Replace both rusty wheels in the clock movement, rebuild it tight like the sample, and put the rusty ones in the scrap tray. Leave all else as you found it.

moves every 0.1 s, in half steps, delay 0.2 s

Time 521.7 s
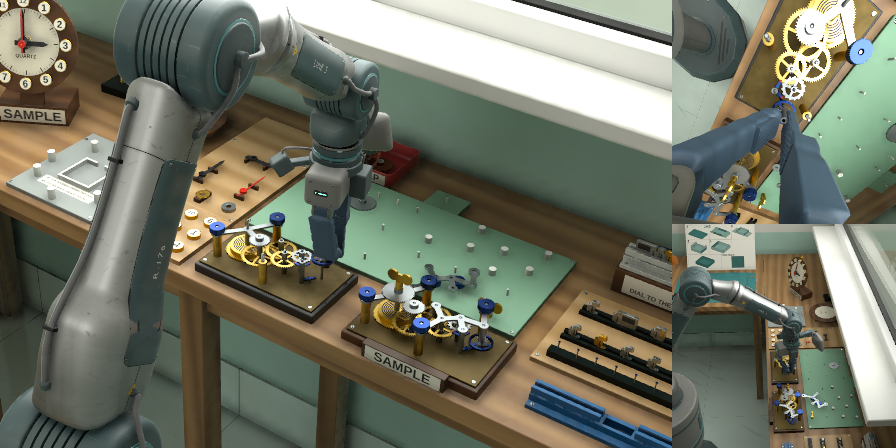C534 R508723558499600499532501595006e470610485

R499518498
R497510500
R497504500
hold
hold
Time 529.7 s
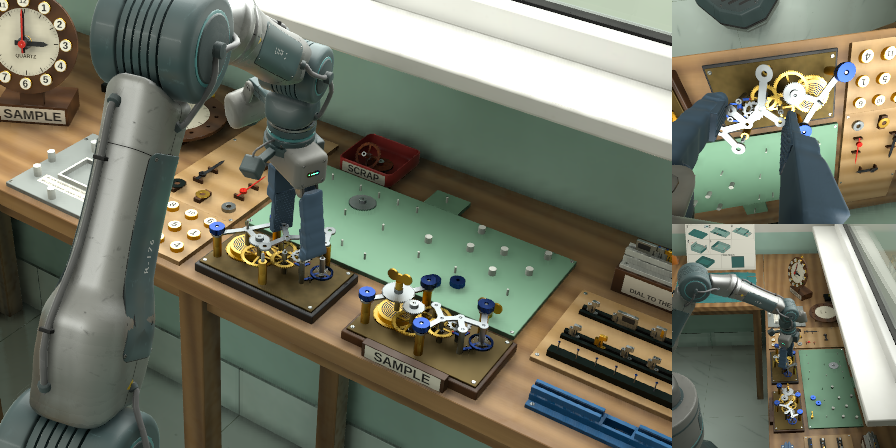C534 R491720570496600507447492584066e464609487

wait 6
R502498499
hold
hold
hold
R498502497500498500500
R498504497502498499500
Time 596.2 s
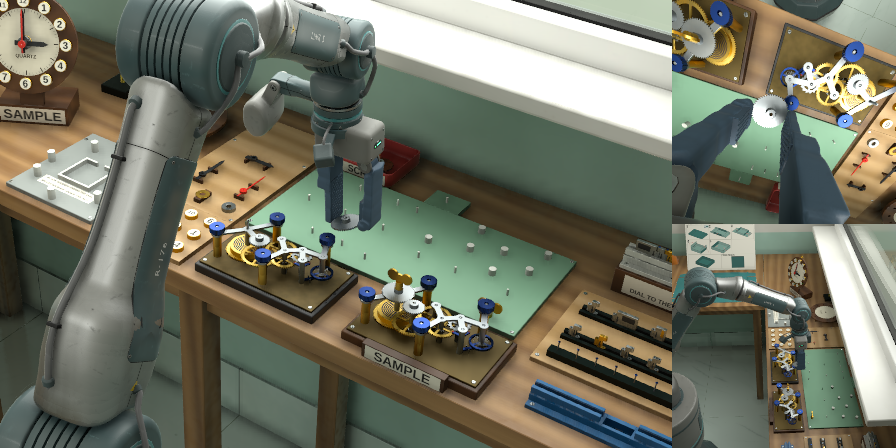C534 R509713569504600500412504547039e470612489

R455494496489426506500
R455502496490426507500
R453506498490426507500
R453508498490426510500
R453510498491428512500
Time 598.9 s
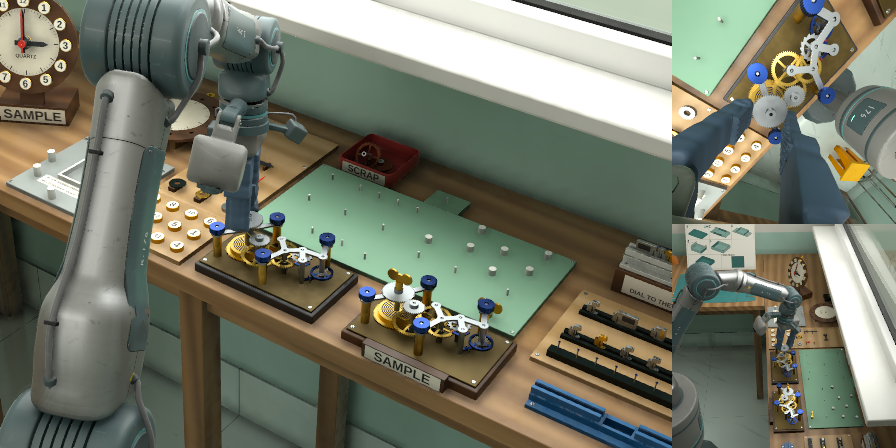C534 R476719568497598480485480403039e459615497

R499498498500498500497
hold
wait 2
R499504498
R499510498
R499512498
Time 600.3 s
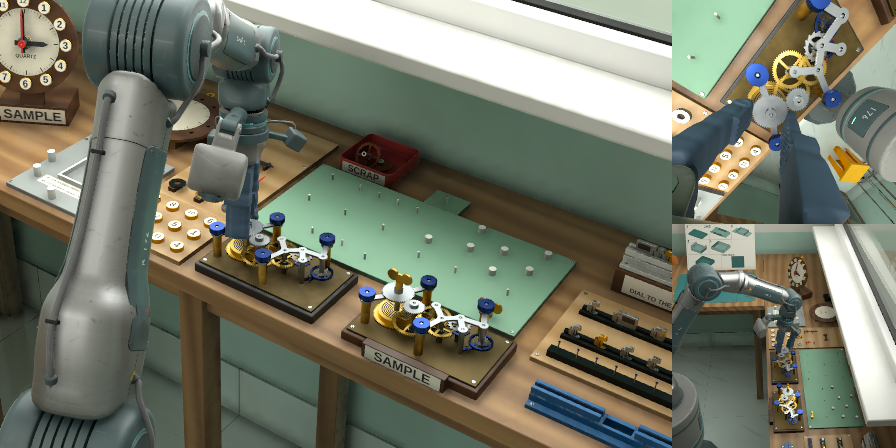C534 R476722568497598480486479403039e460616498

R499498498502500499510
R499498498502500499506
hold
hold
hold
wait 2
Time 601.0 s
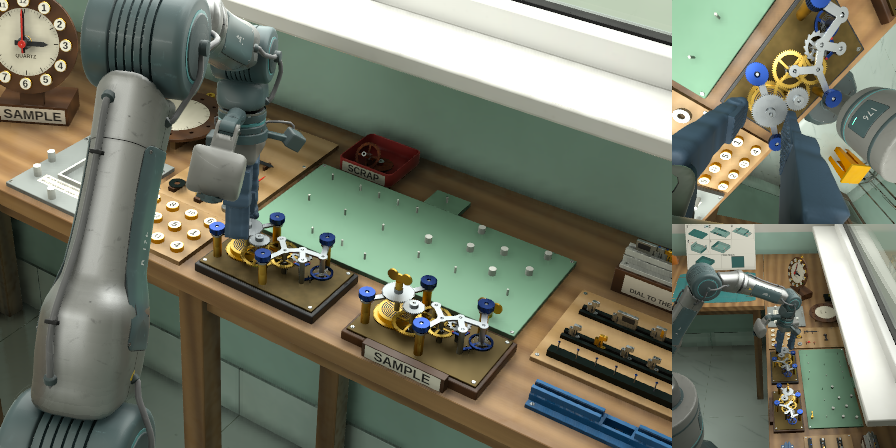C534 R476722568498598480486480403045e459615498

hold
R500498497
R500496497
R499490496
R499484496
R500482497
R503480498500502500500
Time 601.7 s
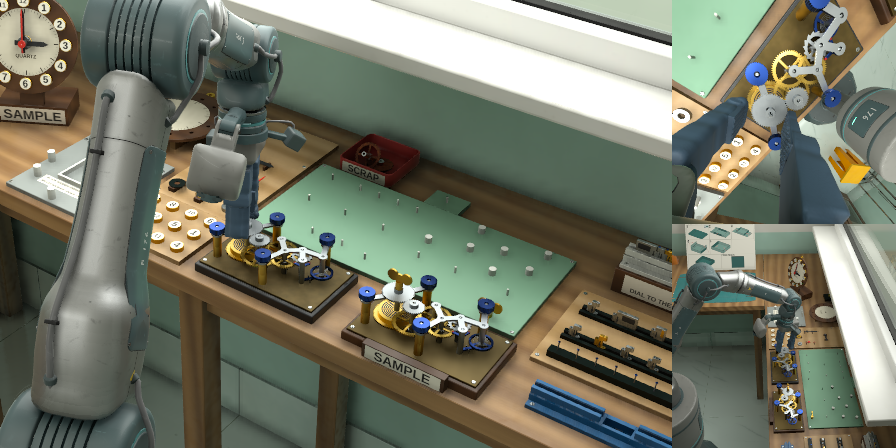C534 R476722568498598480486480403045e459615497

R515476494502514499500
R532472489502526496500
R554472485502538493500
R570478483503548490500
R585484476504556489500
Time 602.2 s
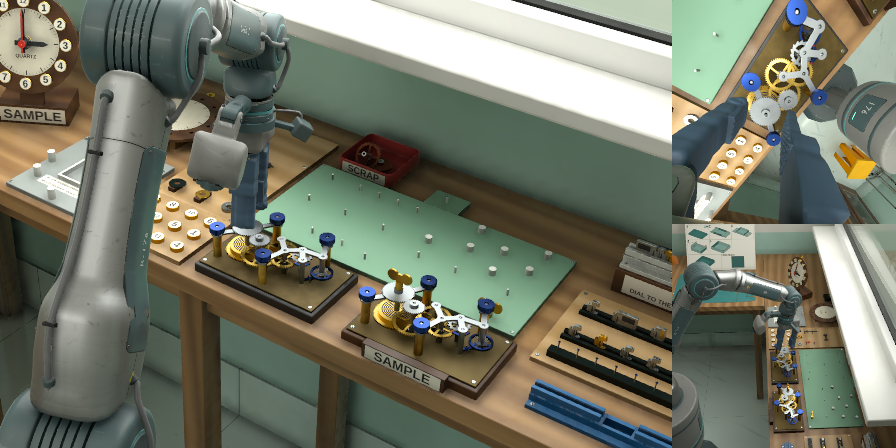C534 R479716567497598481476481405045e460613494

R592488473504560489500
R597492472504562489500
R598496474504564489500
R595498474506564491500
R595498474506562491500
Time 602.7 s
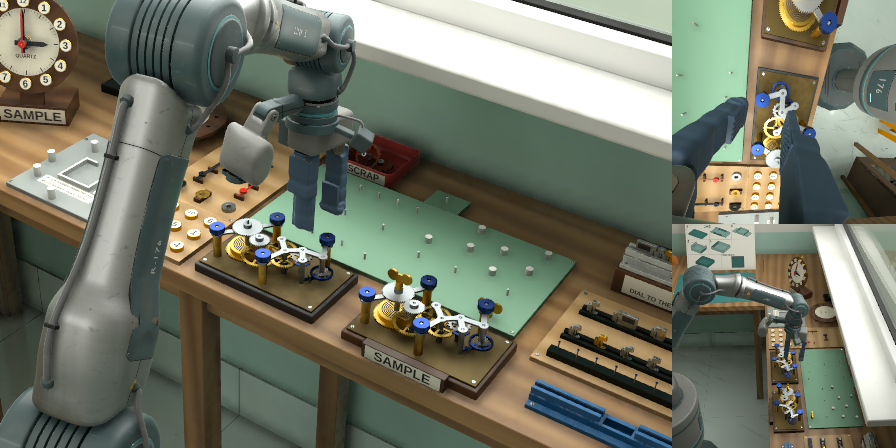C534 R502713561498599486430488429045e468612489

R597498472506562491500
R597498472505564494500
R595502474505564494500
R594510475505564494500
R586526478505562494500
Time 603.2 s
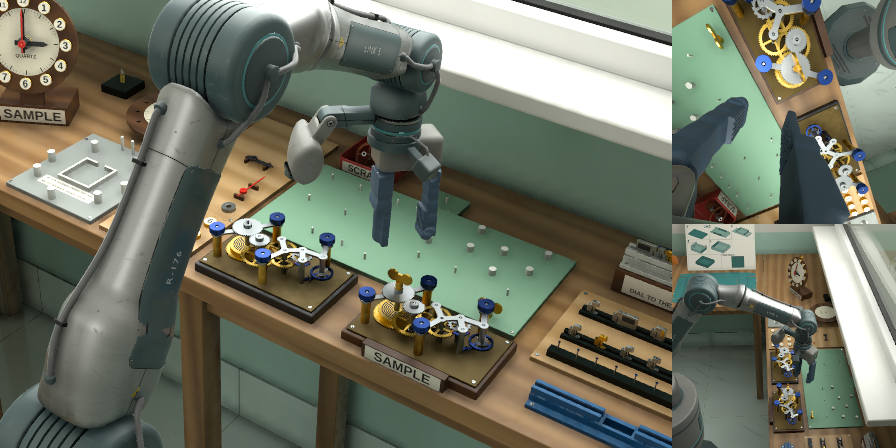C534 R531713554498600493401497488045e482614486

R577540480506558495500
R564544482505552496500
R554540485505546496500
R539532488505536496500
R526524491503526498500
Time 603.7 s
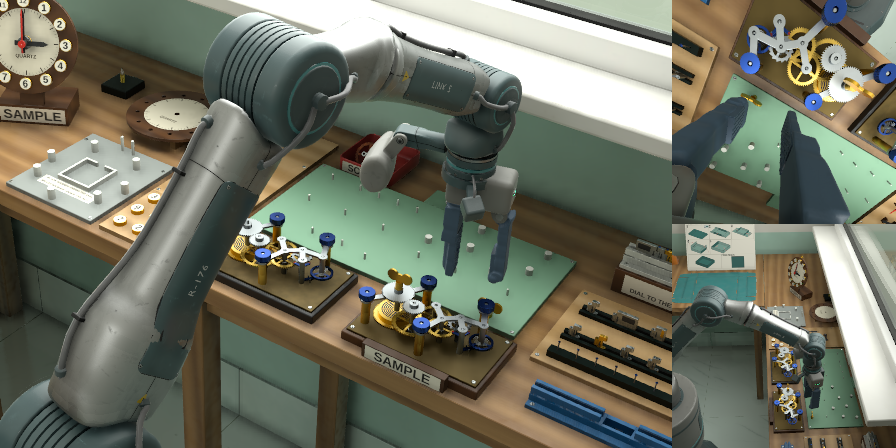C534 R551721549498600497407499537045e491619486

R514512495
hold
hold
hold
hold
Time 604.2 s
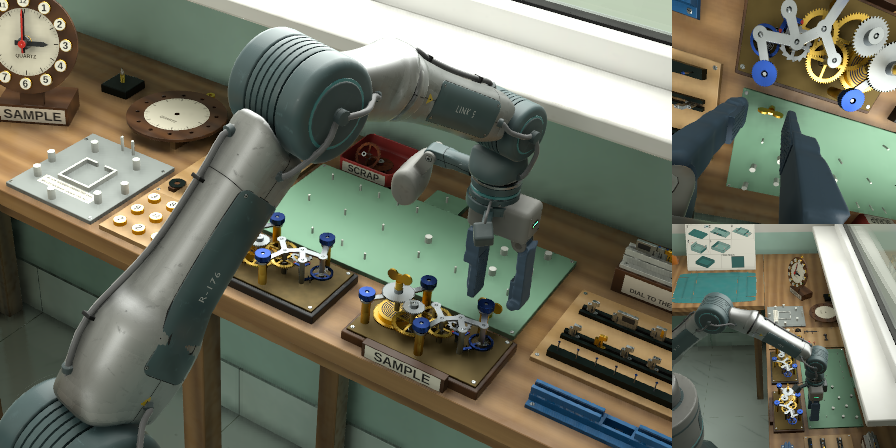C534 R558727547499600500416500555045e496622487

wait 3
R497496500500502500500
hold
R496496498
hold
hold
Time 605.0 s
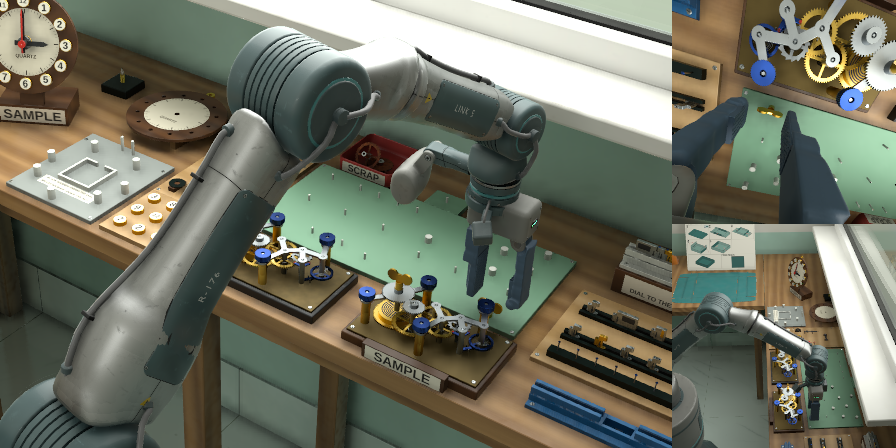C534 R558727547499600500417500555045e496622487

hold
R497502500
R496508498
R496516498
R496520498
R497516500
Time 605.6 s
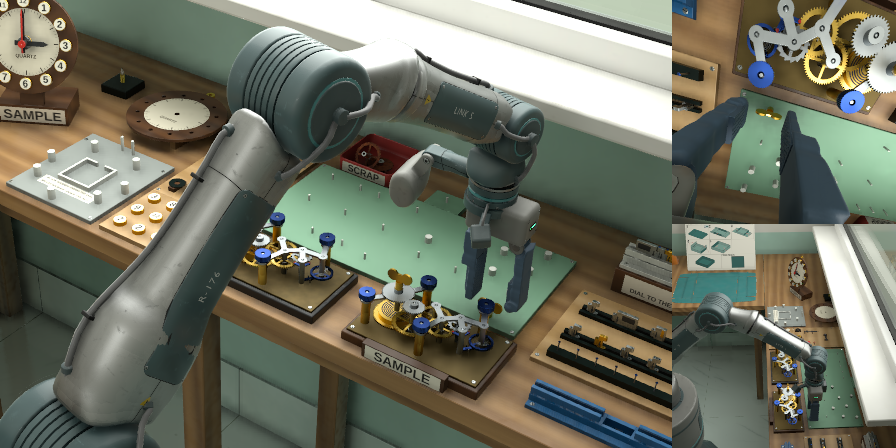C534 R558729547499600500417500555045e496623487

R499510498
R500506497
R500504497
hold
R499498498
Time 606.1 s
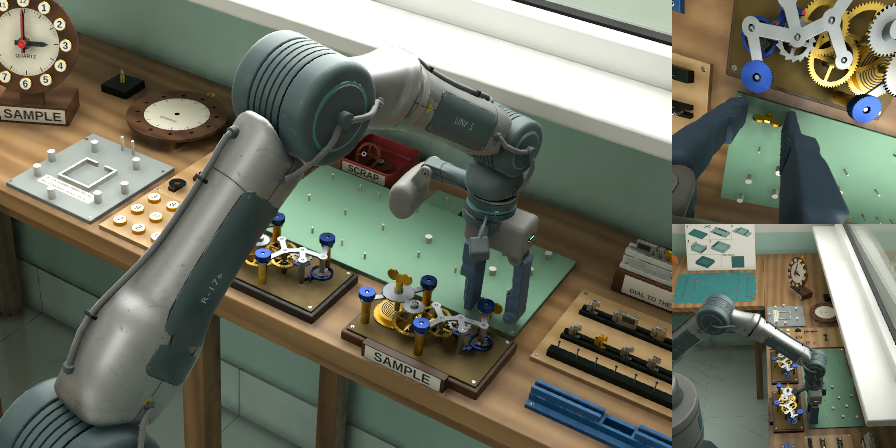C534 R558733547499600500417500555045e497624488

R499496498502500499481
hold
hold
hold
hold
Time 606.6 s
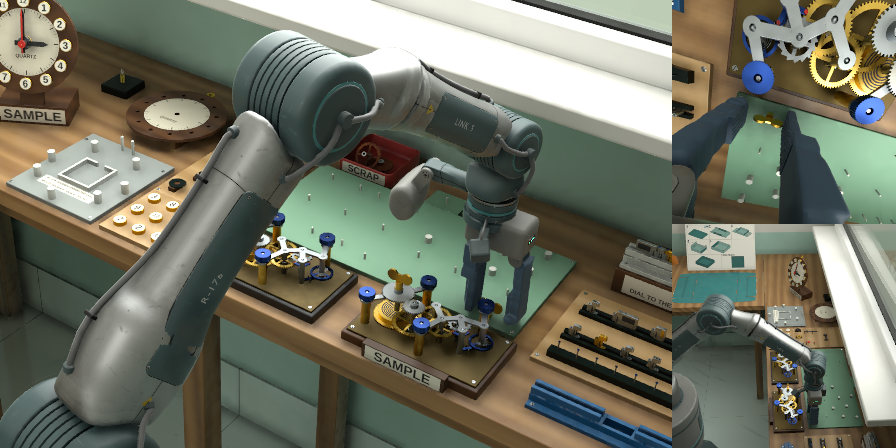C534 R558733547500600500417500555045e497624488

hold
hold
hold
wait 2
R498490497
R496482498
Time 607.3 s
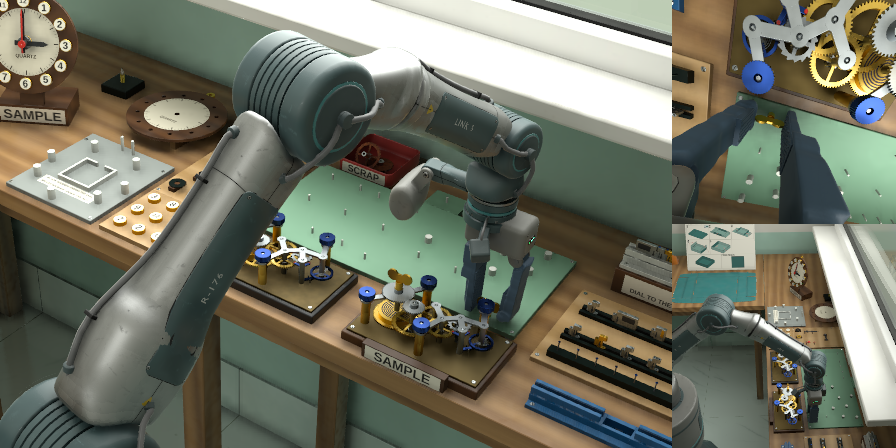C534 R558733547500600500417500555034e497624488

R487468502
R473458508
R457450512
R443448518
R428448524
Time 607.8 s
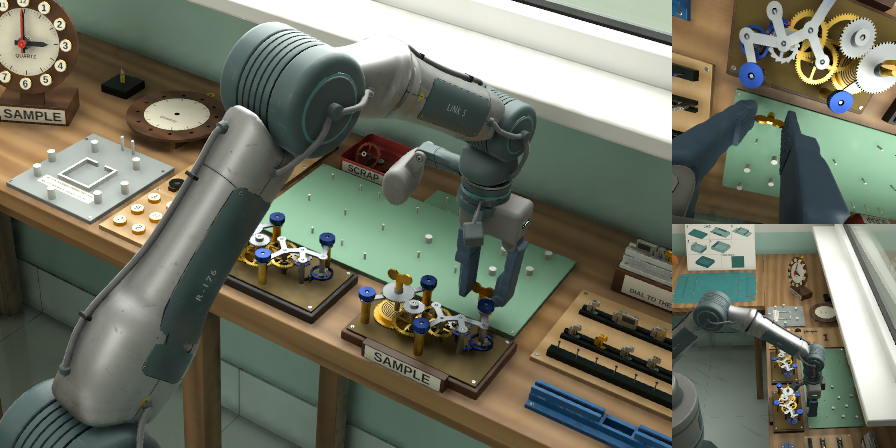C534 R554726548500600500417500555034e494621486

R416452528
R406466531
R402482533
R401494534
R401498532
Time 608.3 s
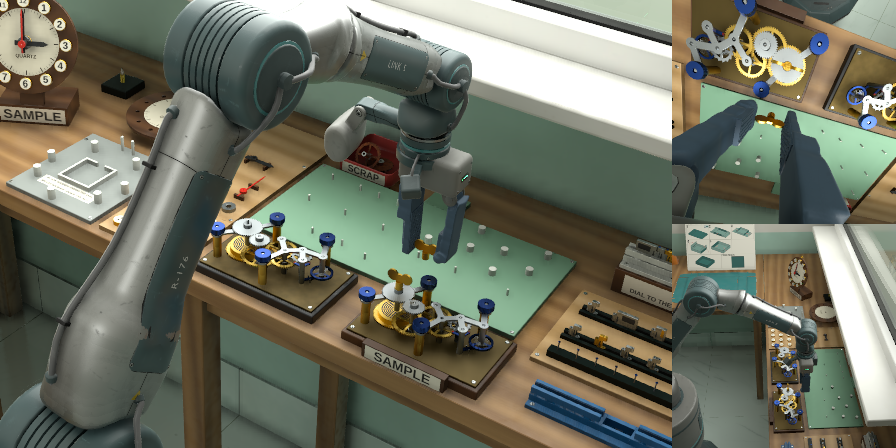C534 R533715555500600500417500555034e482614485

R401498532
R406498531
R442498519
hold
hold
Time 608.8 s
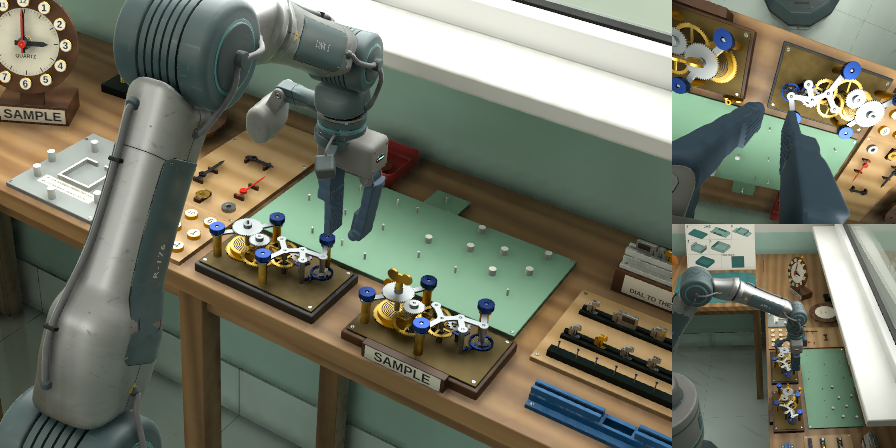C534 R507715564501600500417501555026e469610486

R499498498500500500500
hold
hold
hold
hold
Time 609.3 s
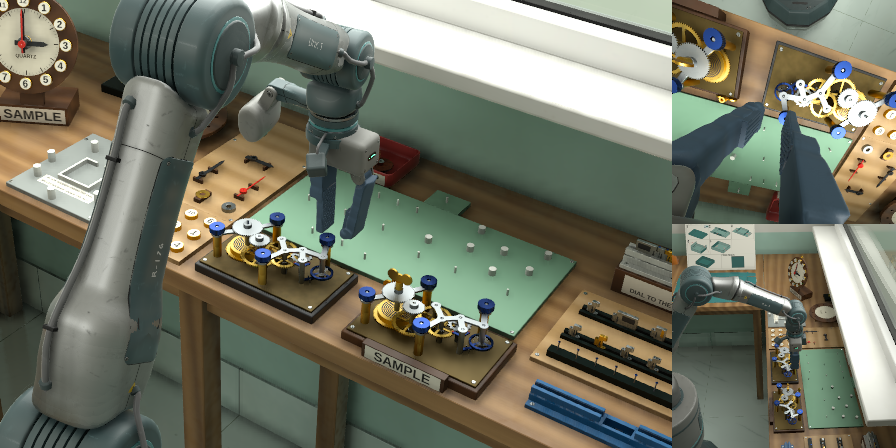C534 R507715564501600500417501555026e469610486

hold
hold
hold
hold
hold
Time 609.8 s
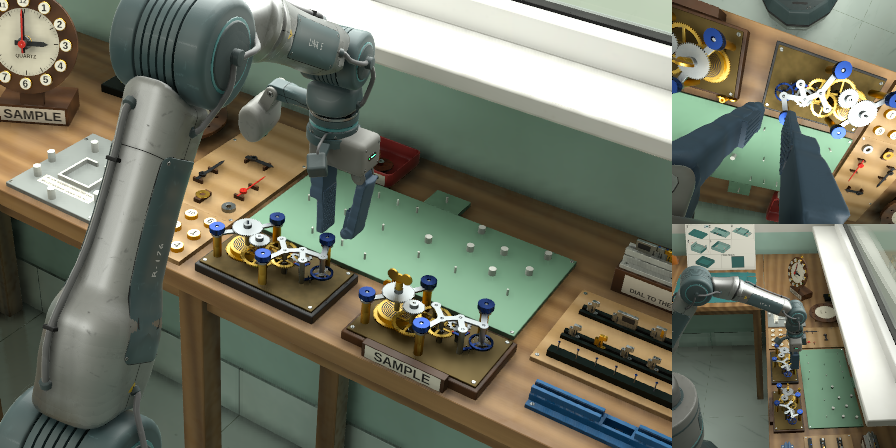C534 R507715564501600500417501555026e469610486

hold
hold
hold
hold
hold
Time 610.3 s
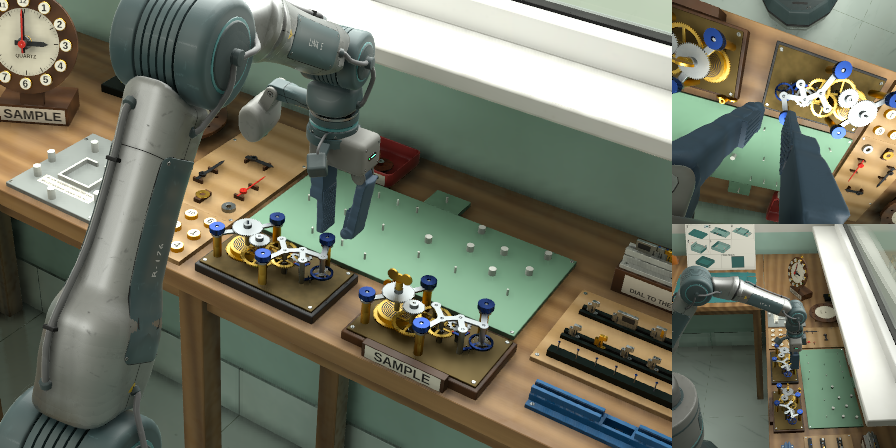C534 R507715564501600500417501555026e469610486

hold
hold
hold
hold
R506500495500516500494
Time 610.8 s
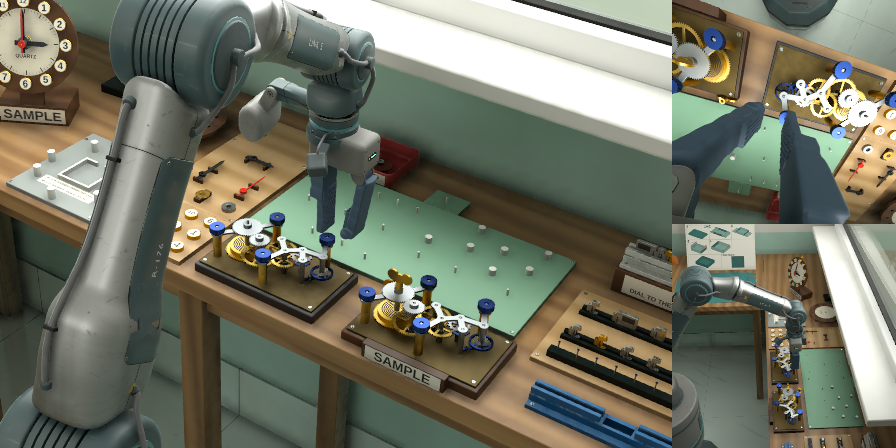C534 R507715564501600500417501555026e469610486

R517504492500532500500
R524508489500546500500
R529510488502556499500
R533512488502564499500
R535514486501570502500
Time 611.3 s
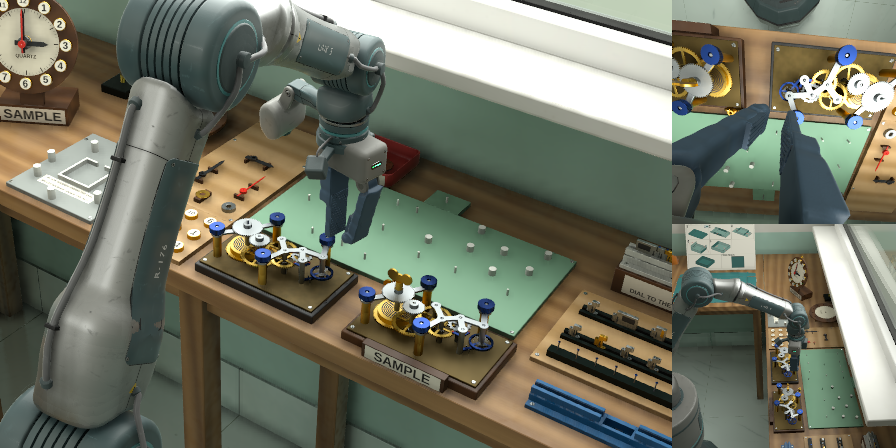C534 R511717563500600499434501575020e471611486

R536514485501572502500
R536512485502572499500
R536512485502572499500
R536514485500570500500
R534514485500566500500
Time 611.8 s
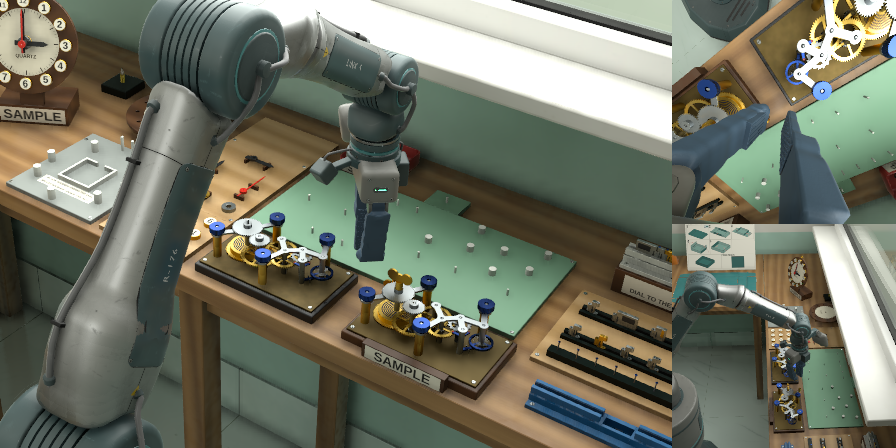C534 R522721559500600500501500600020e477613487

R530510487500560500500
R524506489500550500500
R518506491499540498500
R509504496499522498500
hold
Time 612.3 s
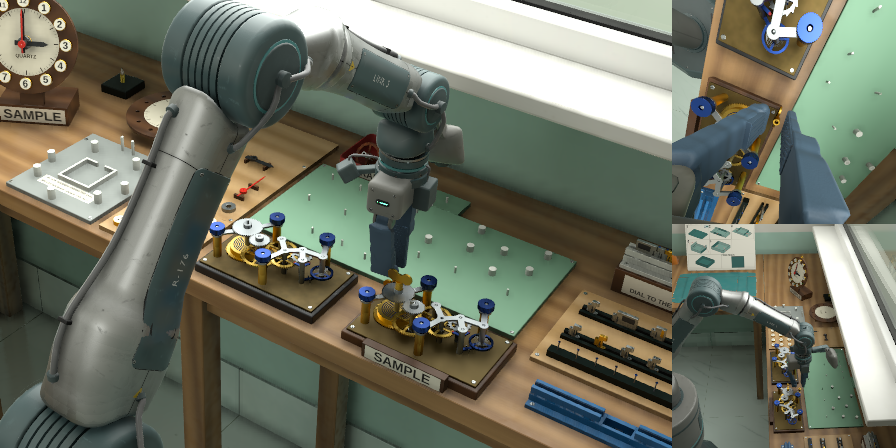C534 R530724557499600500548500588020e481615487

R497496500
hold
hold
hold
hold
R496506498
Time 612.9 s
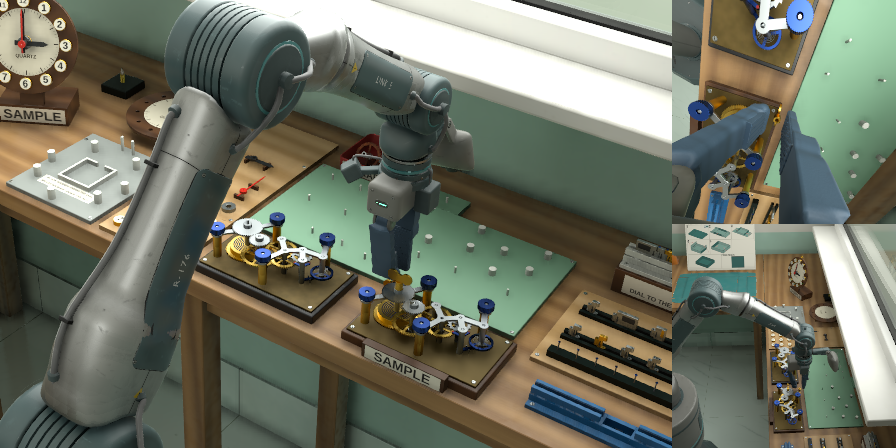C534 R531725556500600499553501585020e481615488

R496516498502498499500
R497520500
R499520498
R499518498
R498514497
R496508498
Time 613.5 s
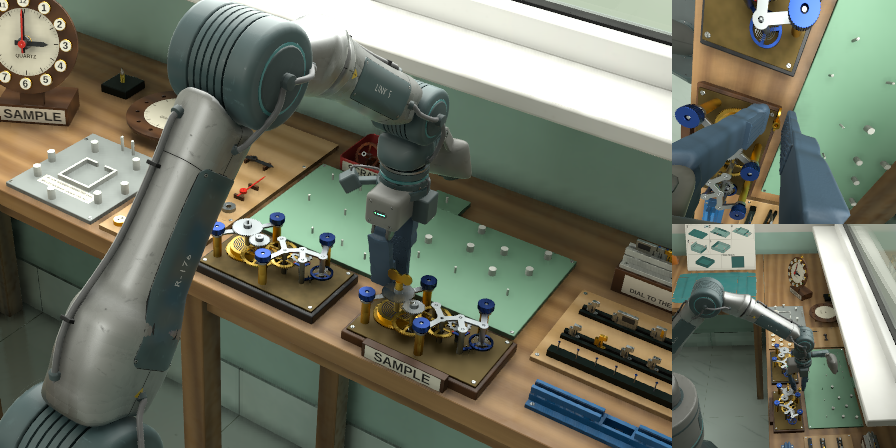C534 R530729556500600500552500585020e482616489

R496506495
hold
hold
R497496500
R497496500500500500487
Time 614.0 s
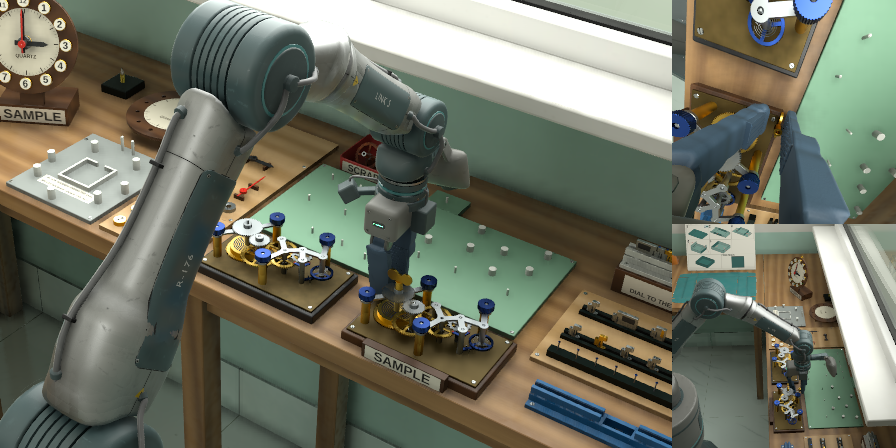C534 R530732556500600500552500585020e483617489

hold
hold
R499498498
hold
hold
R499498498500500500497
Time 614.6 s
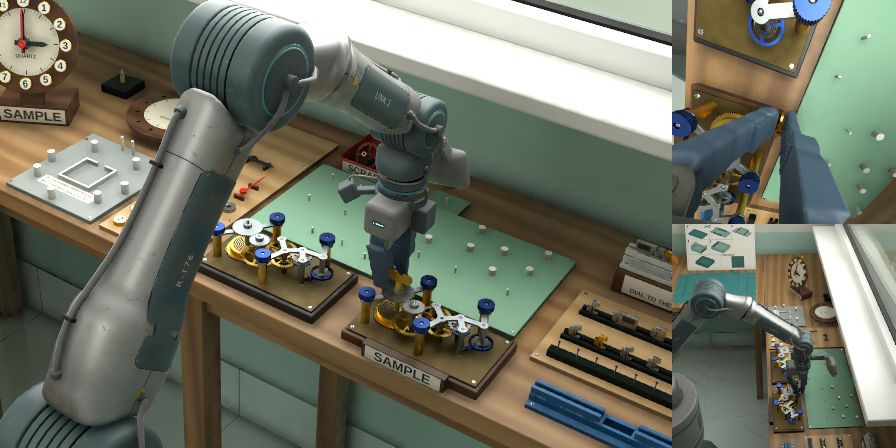C534 R530732556500600500552500585009e482617489

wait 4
R499500498
hold
hold
R499490498
R500482500500498500500
R502482503500484500500
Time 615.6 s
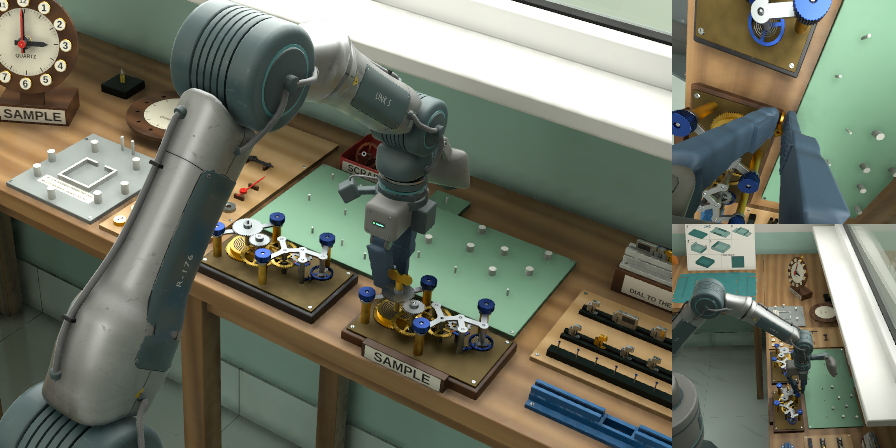C534 R530732556500600500552500585009e482617489

R506492505500466500500
R509498508500450500500
R510498510500440500500
R512498513502432499500
R514498512502426499500
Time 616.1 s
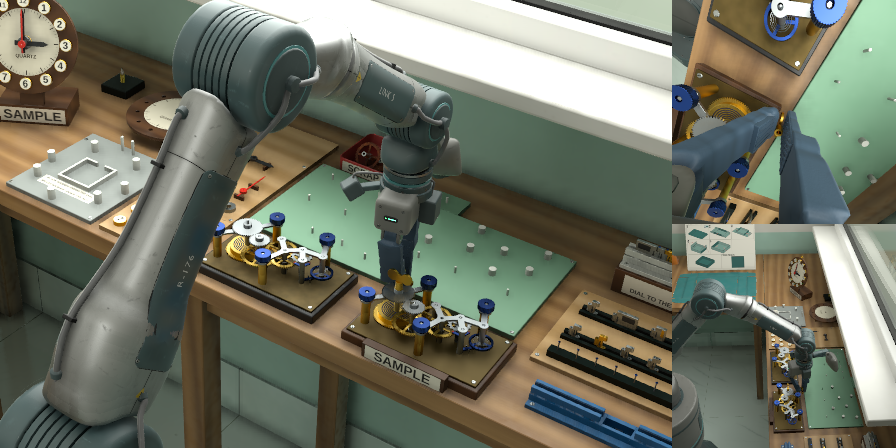C534 R532730557500600500531500595009e483617490

R515498514500424500500
R515498514500424500500
R514498512500428500500
R511498512500434500500
R510498510500446500500
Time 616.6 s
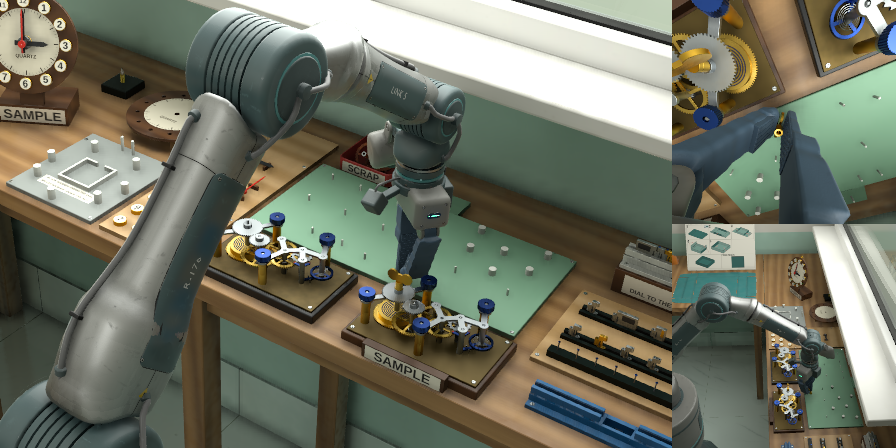C534 R536730561499600500458500591009e486621493

R506498505500460500500
R502496503502478499500
hold
R497498500500498500500
hold
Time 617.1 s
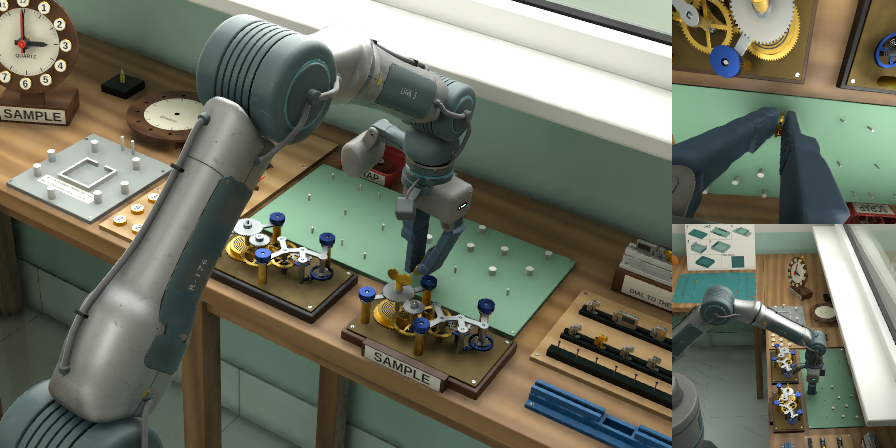C534 R539730563499600500428499569009e488623494

hold
hold
hold
R496502498499500498500
R496508498
R497510500
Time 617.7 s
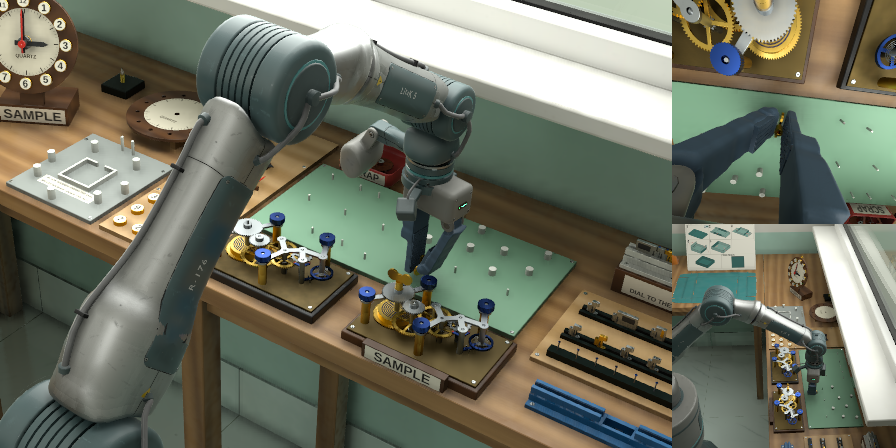C534 R539730563499600500427499569009e488623494

R499506498
R499504498
hold
hold
hold
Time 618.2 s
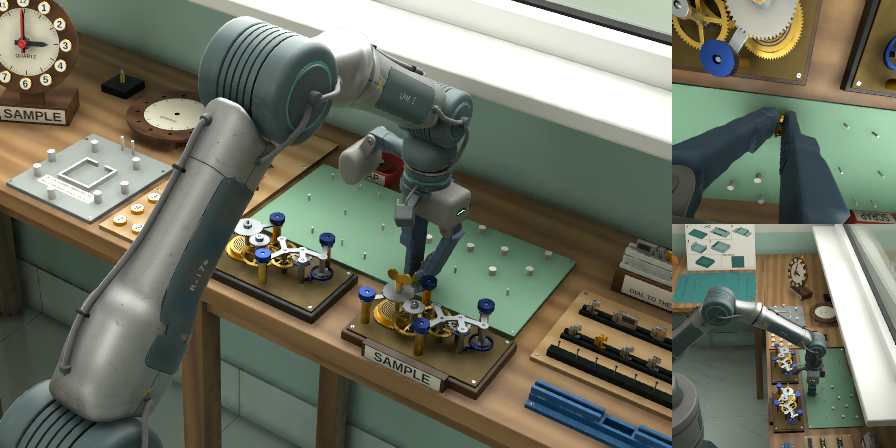C534 R539733563500600500427500569009e488624495

hold
R497498500
hold
hold
R497496500
hold
hold
hold
R497498500500500500510
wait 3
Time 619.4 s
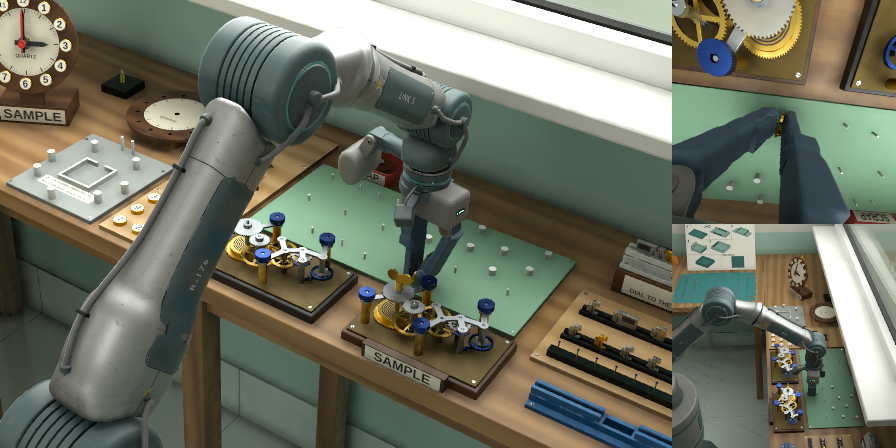C534 R538733564500600500427500569015e488624496

hold
hold
hold
hold
R498496497
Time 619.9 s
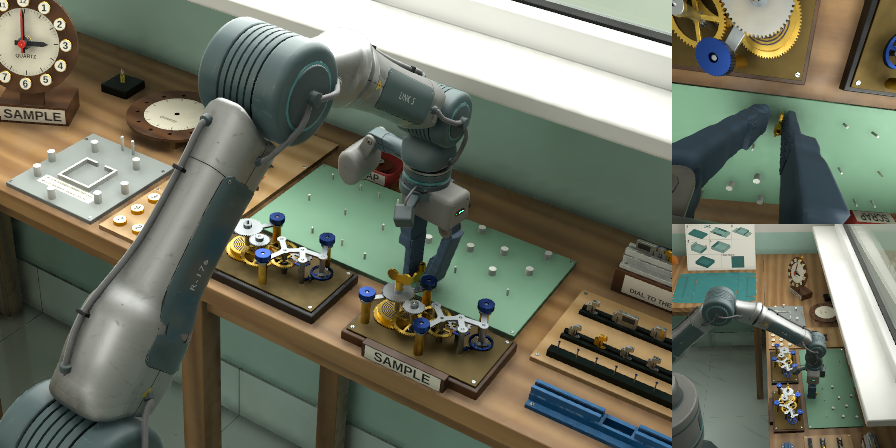C534 R538733564500600500427500569019e488624496

hold
R499496498
hold
hold
R497496500
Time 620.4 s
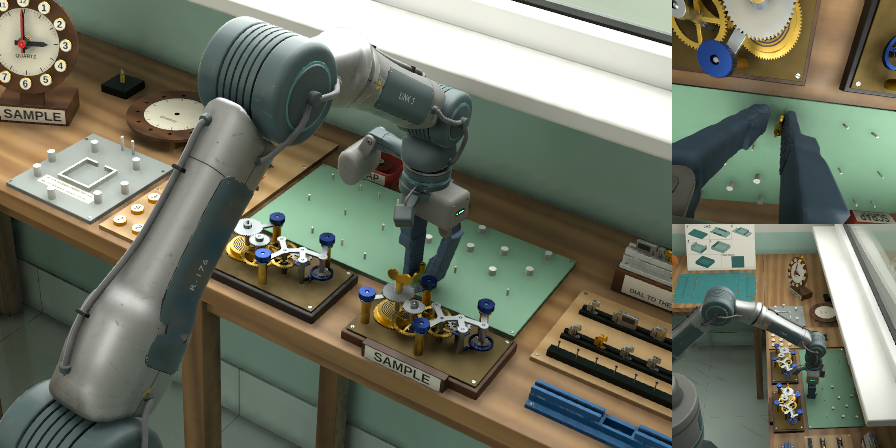C534 R538733564500600500427500569019e488624495

R496494501
R494486502
R496476501
R499466498
R499466498500502497500
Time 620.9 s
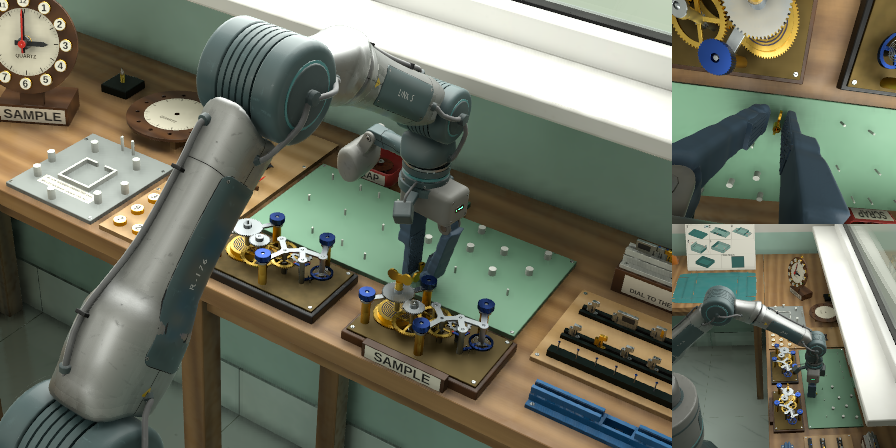C534 R538731564500600500427500569019e487623495

R499474498498516494500
R500484500493532488500
R504490502491548482500
R504492505490560477523
R505494506493568470500
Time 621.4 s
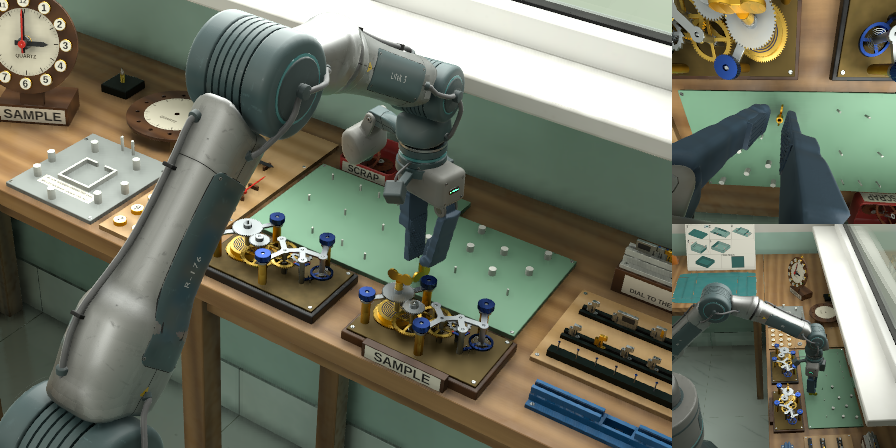C534 R539725564507600495444508583019e485622495

R506494508495570466500
R506496508498572464500
R508496507501570462500
R506498508503568458500
R505500506508566457500
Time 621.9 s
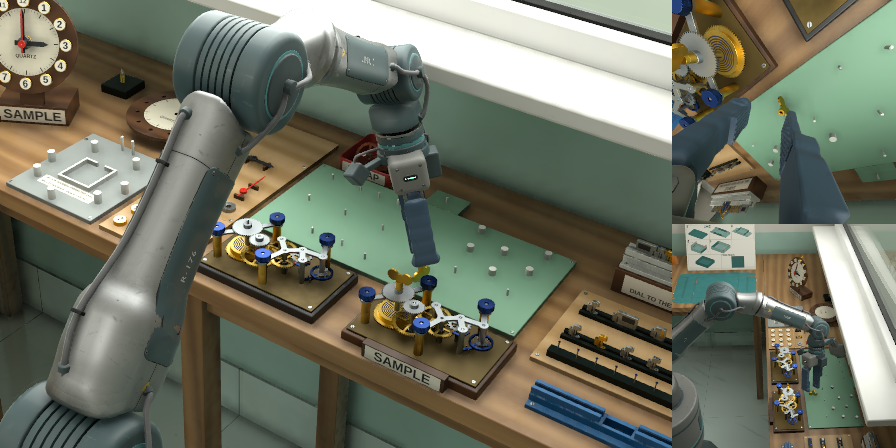C534 R541725566529593479510519598042e481626503

R505502506512562456500
R504502502512556456500
R504504499510546463500
R502504499508534471500
R500500497505518484500
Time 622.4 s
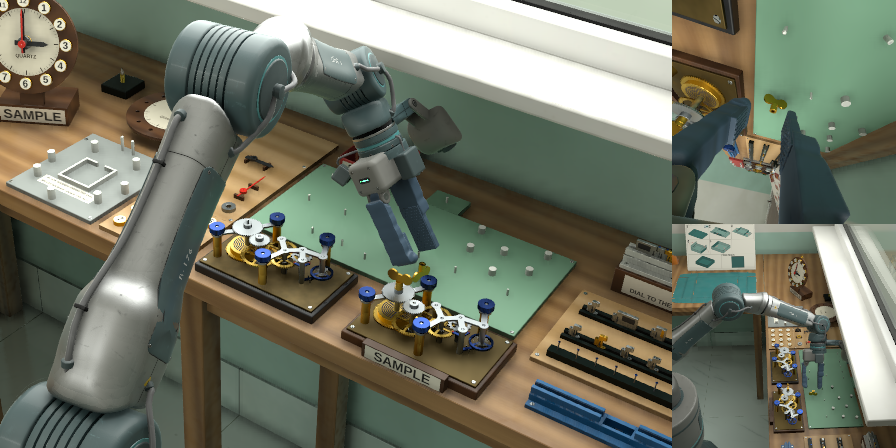C534 R542726568548581465563497578042e477632511

hold
hold
R499498498500500500500
hold
hold
hold
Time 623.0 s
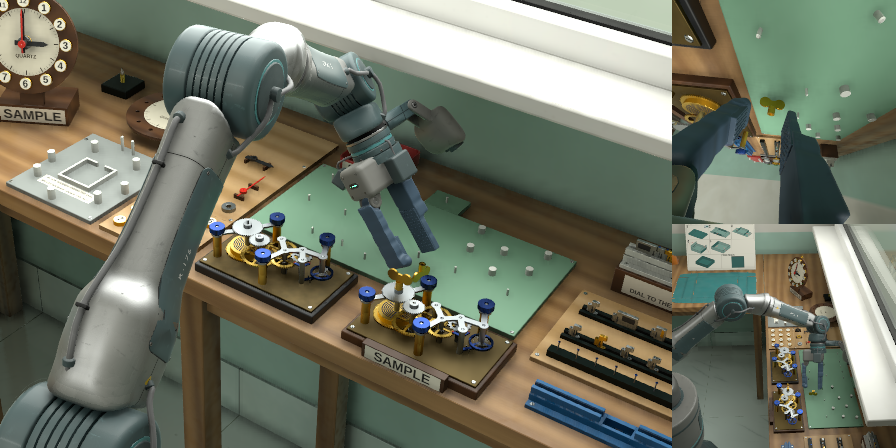C534 R543726568551578463568490572042e477633512

R504504495500502500500
R508512491
R512516489500502500500
R509516488
R508514491
R507510492
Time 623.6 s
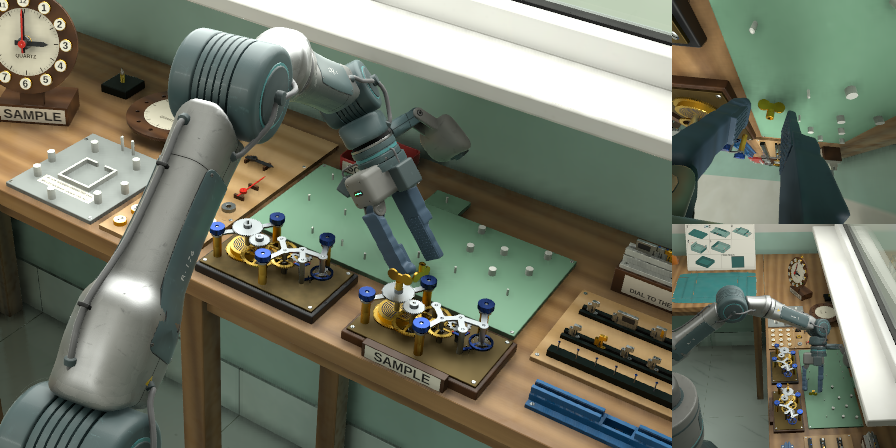C534 R545730566550578462569490571042e478635513

R504506492
R501504492
hold
hold
hold
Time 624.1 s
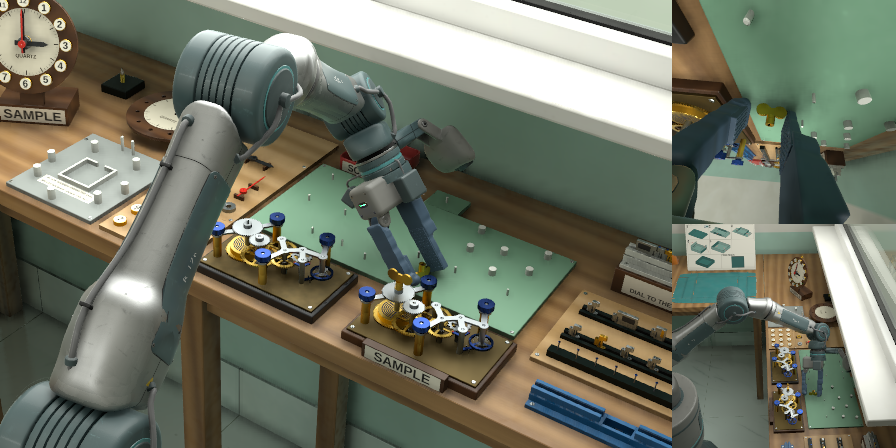C534 R546732565550578462569490571042e479635512

R499498498500500500487
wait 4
R499496498500500500494
hold
hold
hold
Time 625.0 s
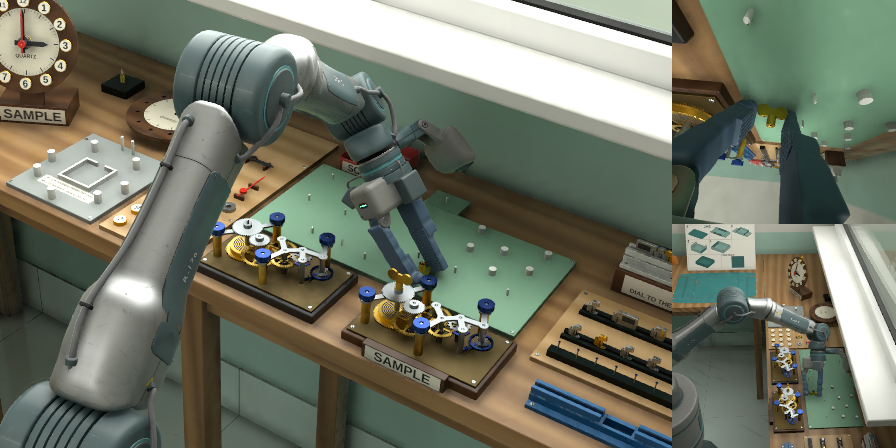C534 R546732565550578462569490571034e479635512

R497492500
R497486500
R499480498
R496478498501500502500
R483476498501496514500
R466476498500488527500
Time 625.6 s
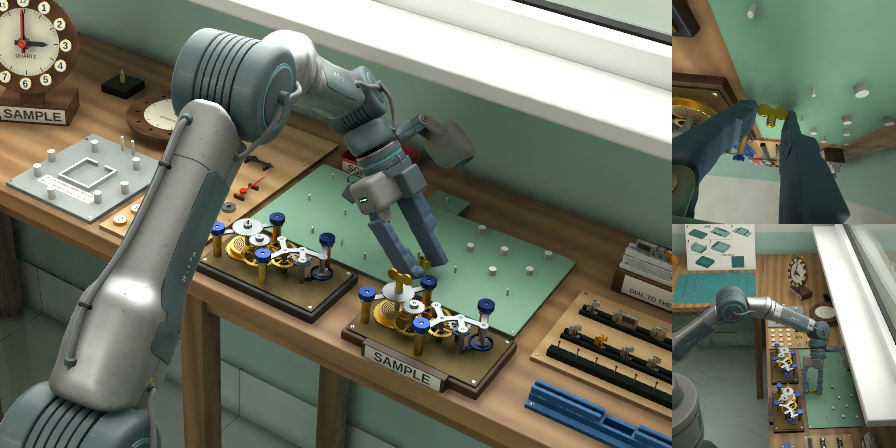C534 R546729565550578462569490571034e479634512

R445482496501482542500
R427488492501478552500
R418478487504474559500
R414464482508472564500
R411458484512470566500
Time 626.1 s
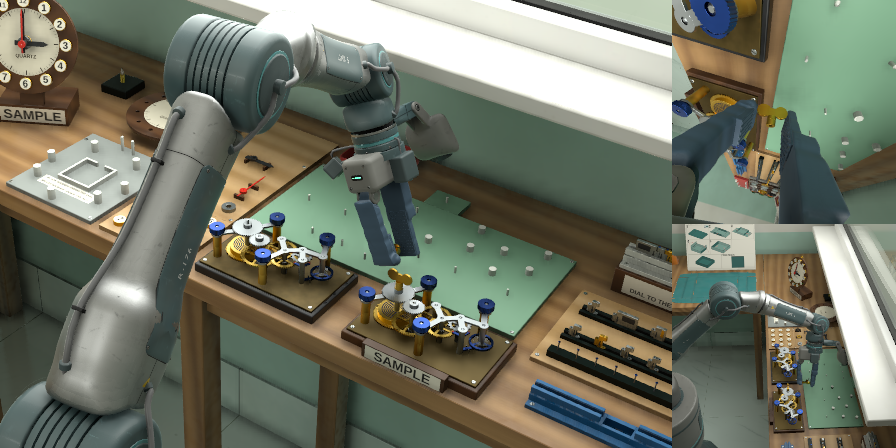C534 R533725564526591468558512581034e478628506

R408462494515468566500
R405474506519468566500
R402486519522470563500
R402490523526470561500
R405490524527472560500
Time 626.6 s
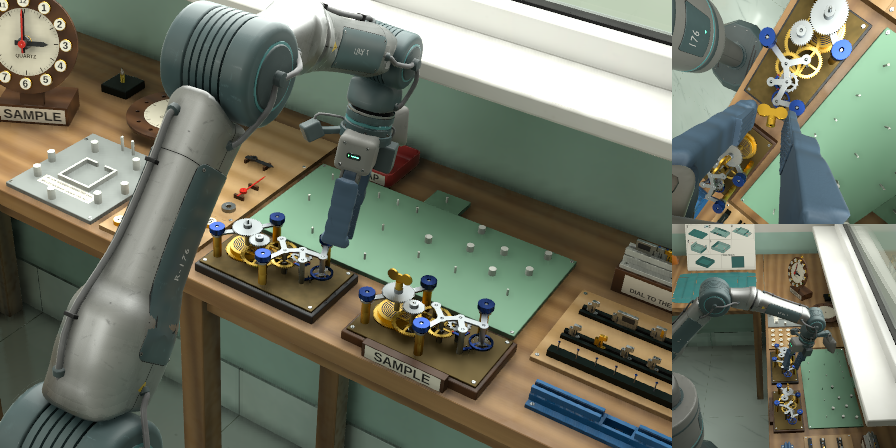C534 R506716564473595483516522596034e479621497

R414490522527476552500
R423492520524482542500
R422492519516490528500
R417494520509494518500
R420500520
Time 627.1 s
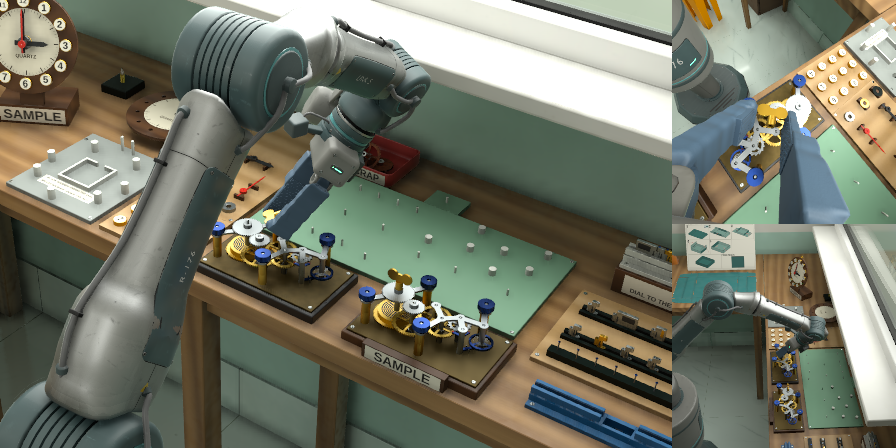C534 R486715569440580493492503600034e481623498

R432508516
R453516510
R472520506
R487514502
hold
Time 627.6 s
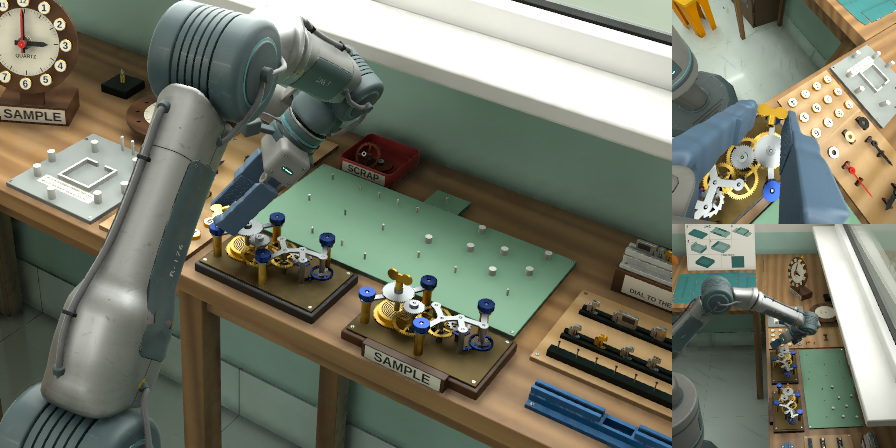C534 R469717574436577493490500599034e475622501

hold
hold
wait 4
R500504500505498496500
R500510500507496492500
R499512498
